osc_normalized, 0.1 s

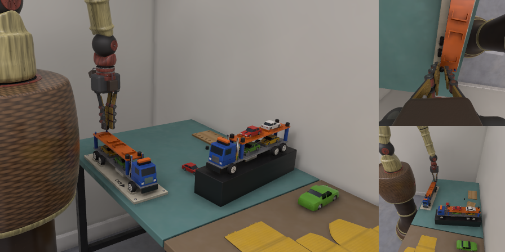R 420 107 126, -1 -1 -100, -100 1 1, 12. Base. Camera -354 -944 573, 72 62 -33, 66 -75 4

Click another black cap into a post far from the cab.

[0.001, 0.000, -0.011, 0.000, 0.000, 0.000, 0.90, 0.000, 0.000, 0.000]
